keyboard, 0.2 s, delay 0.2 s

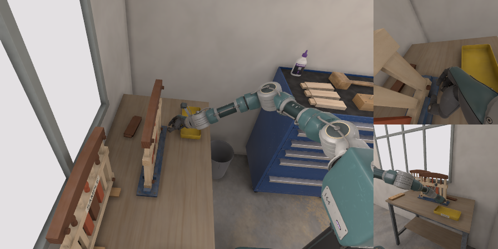R -17 888 874, -75 64 -15, 3 26 97, 15, tips 18 26 106, 17 67 107, 6 44 74, -10 40 66, -21 39 60. Base. Camera 951, 6 70 71, 100 -9 0

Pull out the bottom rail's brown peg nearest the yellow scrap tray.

> a2 f2 w1 x1
